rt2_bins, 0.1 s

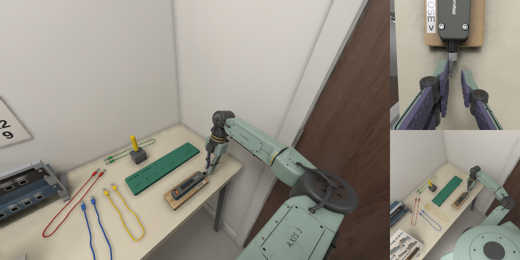R 659 -231 39, -11 23 -97, 91 42 0, 16. Base. Camera 240 -27 567, 79 -25 -57, -30 -95 0

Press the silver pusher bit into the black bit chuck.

0 129 127 135 128 128 128 221 128 128 128
